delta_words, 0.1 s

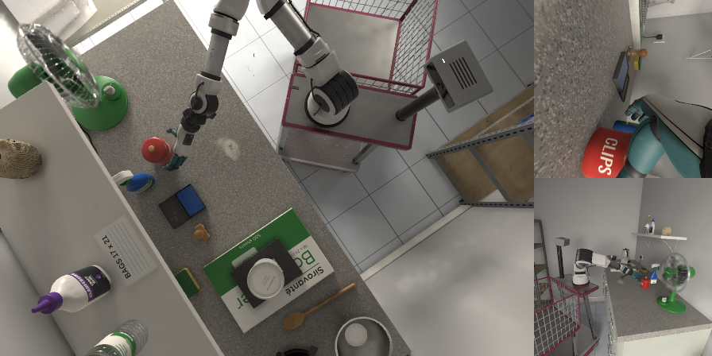R -348 1070 181, -81 59 -7, 8 0 -100, 96, tips 15 -21 118, 21 112 120, 4 113 122, -13 114 118. Camera 1131, 0 100 8, 100 0 0

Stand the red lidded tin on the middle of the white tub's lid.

R left 23 down 17 near 2 tipaway 0t500503501i500499501m500498501r500500500
